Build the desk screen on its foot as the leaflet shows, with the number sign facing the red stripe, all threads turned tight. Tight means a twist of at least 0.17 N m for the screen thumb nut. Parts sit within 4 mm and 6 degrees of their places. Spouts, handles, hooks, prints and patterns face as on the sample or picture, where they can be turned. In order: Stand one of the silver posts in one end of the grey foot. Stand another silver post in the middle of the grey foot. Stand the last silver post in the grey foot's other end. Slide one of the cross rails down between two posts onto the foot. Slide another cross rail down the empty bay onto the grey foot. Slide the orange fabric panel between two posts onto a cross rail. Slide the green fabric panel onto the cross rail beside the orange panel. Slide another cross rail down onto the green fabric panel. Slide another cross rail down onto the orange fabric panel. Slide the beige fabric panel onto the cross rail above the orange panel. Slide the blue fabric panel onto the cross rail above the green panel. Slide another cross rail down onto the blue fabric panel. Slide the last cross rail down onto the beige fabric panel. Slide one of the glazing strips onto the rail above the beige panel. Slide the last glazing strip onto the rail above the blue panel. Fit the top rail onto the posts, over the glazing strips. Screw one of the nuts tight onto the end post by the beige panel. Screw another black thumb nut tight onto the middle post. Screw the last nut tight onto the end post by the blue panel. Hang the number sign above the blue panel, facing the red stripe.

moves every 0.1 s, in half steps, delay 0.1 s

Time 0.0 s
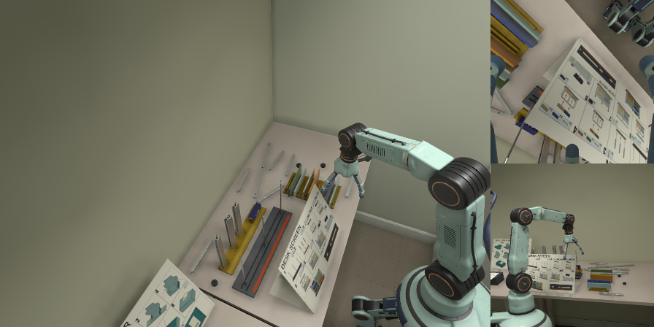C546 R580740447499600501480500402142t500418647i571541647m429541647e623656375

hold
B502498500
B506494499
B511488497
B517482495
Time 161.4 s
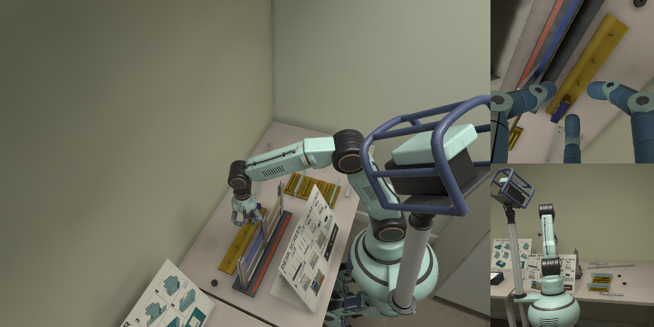C546 R484753427500600498409501541038t500473646i523513646m477514646e564664417

R475534600
R477534601502498504500
R479534601504498505500
R482536600
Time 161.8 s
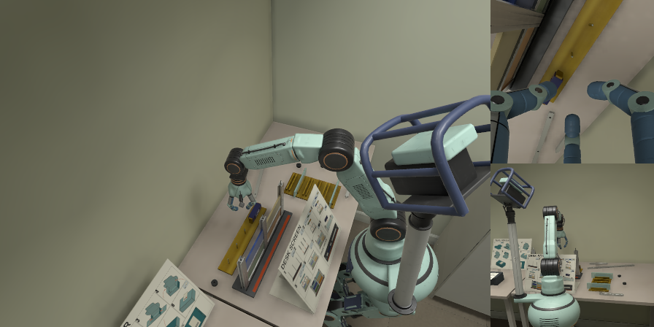C546 R479760449497600499408498539038t500473646i523513646m477514646e557670425

R482538598503498502500
R483542599502498504500
R485542600
R488542600503500502500
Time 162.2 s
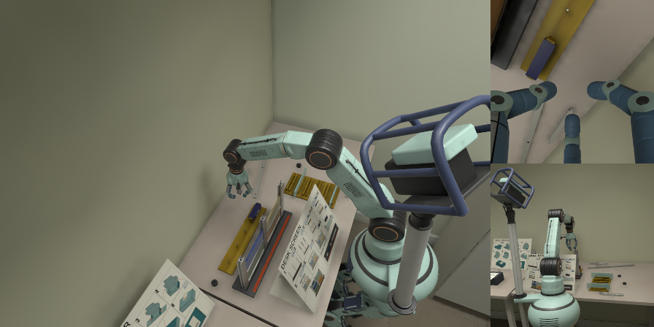C546 R475769471495600500408495538038t500473646i523513646m477514646e551679436

R492544597503498502500
R493546596
R496550595
R497552596
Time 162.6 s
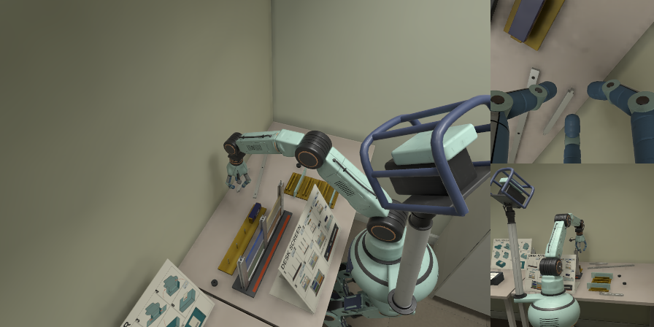C546 R473778492494600501407494537038t500473646i523513646m477514646e545692447

R499552598
R499554590502500504500
R499556580
R500552559504498505500
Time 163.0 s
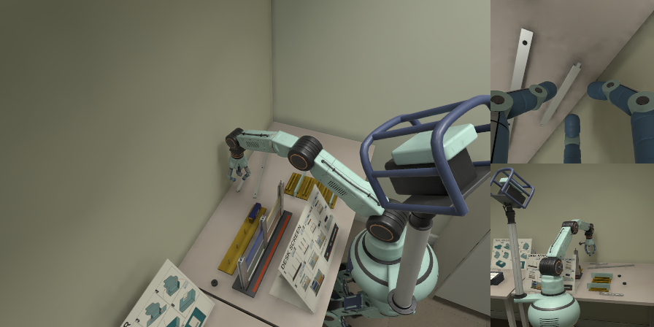C546 R473790513493600502408493537038t500473646i523513646m477514646e542709460

R500548534
R501532513505498503500
R500514503
hold
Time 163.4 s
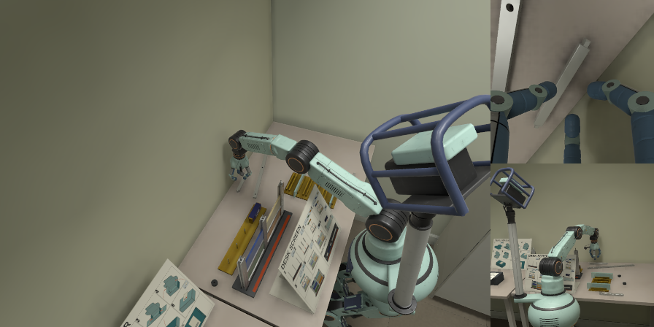C546 R473799519491599504407490536038t500473646i523513646m477514646e542713462

hold
hold
R501516506
R503534512
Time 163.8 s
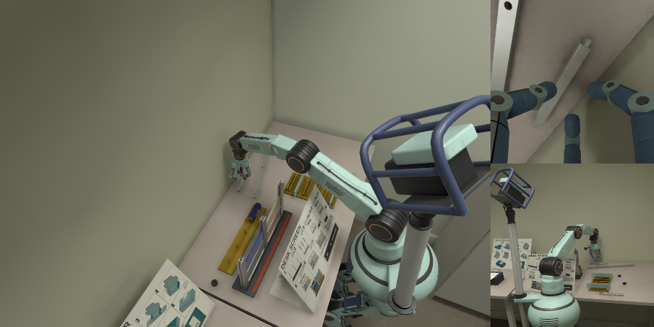C546 R473800520490599504407490536038t500473646i523513646m477514646e542714462

R506546516
R505550513
R504542508499500502500
R502532504
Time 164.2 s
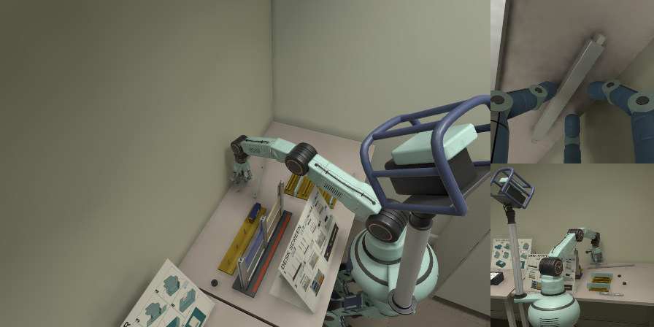C546 R474810522490599504407490536038t500473646i523513646m477514646e541721465

R500518500
hold
hold
Rt500510501i490494500m509494500
hold
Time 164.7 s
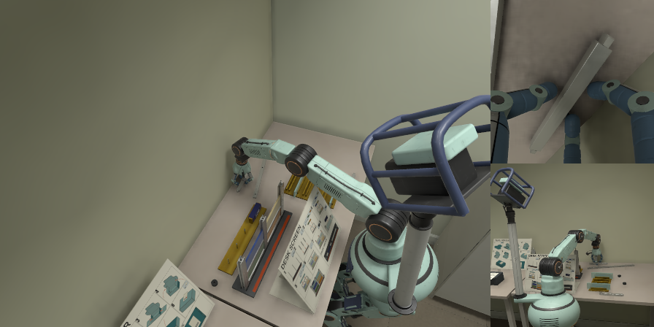C546 R475811523490599504407490536035t500475646i522513647m478513646e541722465

Rt500510500m509494500
Rt500503498i495497497m505497497
Rt500509495i489493493m511493493
Rt500514492i483489488m517489489
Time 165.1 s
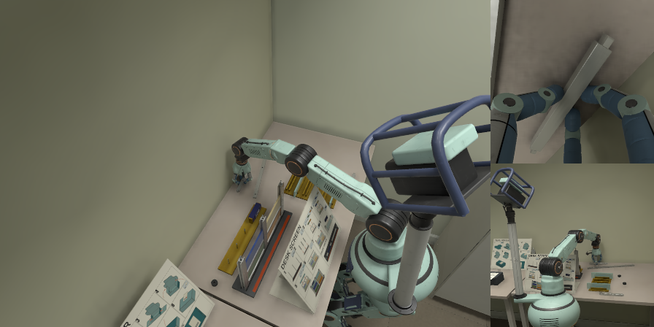C546 R474811522490599504407490536020t500481646i514509646m485510646e541722465

Rt500515493m515490491
Rt500516493i489489493m510491494
Rt500515493i494489496m506490496
Ri495489496
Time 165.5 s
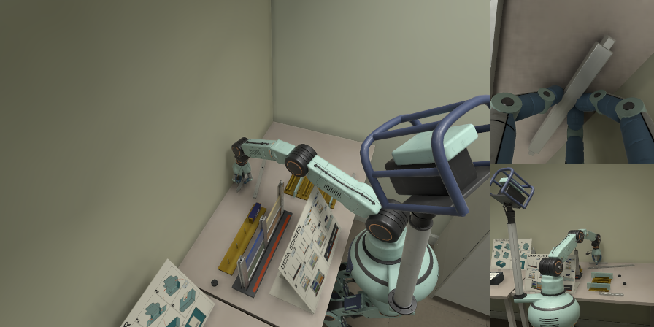C546 R474812523490599504407489536010t500482646i506508643m493508643e541722465

Ri495488495m505489495
R498492499
R501476496
R501456478t500516492i496487495m504488495
